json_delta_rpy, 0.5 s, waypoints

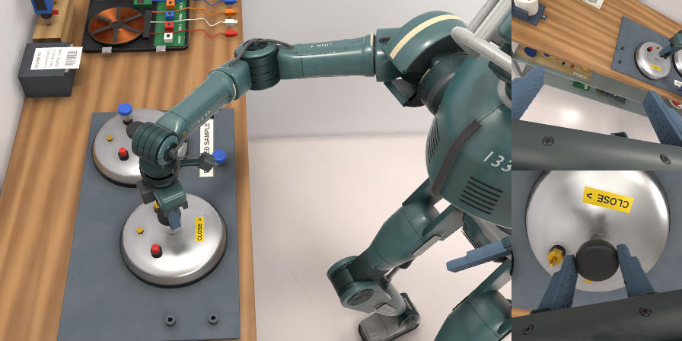R 571 -244 106, -1 0 -100, -5 100 0, 44. L 346 261 434, 66 -34 -67, -32 -93 17, 110. Base. Camera 710 434 1123, -26 -55 -80, -90 43 0

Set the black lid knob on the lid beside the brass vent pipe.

{"right": {"position": {"x": -0.4, "y": 1.2, "z": -20.5}, "grip": 0.30}, "base": {"forward": 0.0, "left": -0.1, "turn_left": 0.0}}
